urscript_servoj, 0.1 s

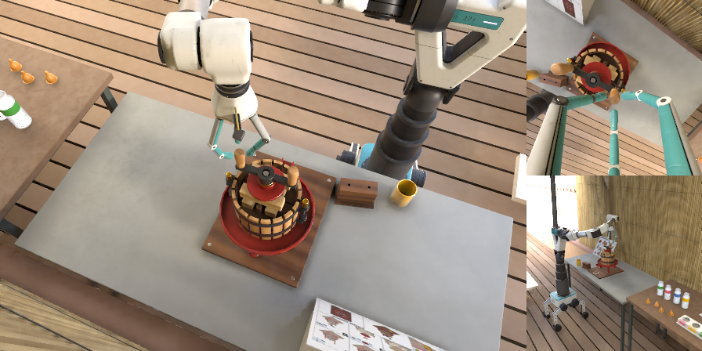R joints 127 71 -109 91 -80 104 -67, 480 -414 391, 0 -2 -100, -5 -100 2, 33, tips 0 -23 200, 20 11 200, -20 12 200. Torso joints 346. Base. Camera 885 -205 1091, -45 -17 -88, -32 95 -2
servoj([2.2189, 1.2305, -1.8991, 1.5969, -1.3924, 1.8201, -1.1663])
rq_move(207)
set_thumb([0.000, -0.023, 0.200])
set_index([0.020, 0.011, 0.200])
set_middle([-0.020, 0.012, 0.200])
set_torso([0.346])
set_base([0.000, 0.000, 0.0000])

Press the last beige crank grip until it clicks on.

servoj([2.2227, 1.2251, -1.8946, 1.5890, -1.3903, 1.8294, -1.1681])
rq_move(206)
set_thumb([0.000, -0.023, 0.199])
set_base([0.000, 0.000, 0.0004])
